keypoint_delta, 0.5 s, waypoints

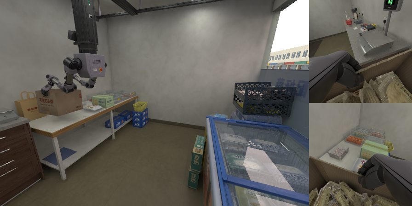R -1279 336 1912, -42 91 0, 32 14 94, 0, tips 13 50 120, 22 63 127, 5 65 128, -12 66 123, -32 66 109. L -1392 339 1570, -34 91 24, 33 -13 94, 0, tips 12 -45 122, 21 -58 127, 5 -59 128, -12 -59 123, -30 -57 111. Base. Camera 651, 0 27 96, 100 -1 0

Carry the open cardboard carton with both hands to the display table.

R491557490497499499497499499t506522487i498474489m500484493r501493498l500499500 L498556513498497505498498505t508472484i498523490m500516492r500508497l502508497 B500500500
